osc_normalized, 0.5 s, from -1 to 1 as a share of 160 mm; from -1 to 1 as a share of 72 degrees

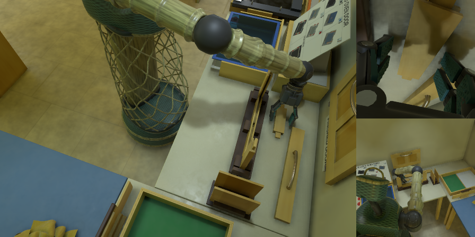R 858 67 30, 20 -40 -89, 90 44 0, 75. Camera 952 -695 1003, -37 38 -85, 71 70 0

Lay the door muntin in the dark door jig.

[0.003, -0.009, -0.010, 0.000, 0.000, 0.000, 0.38]
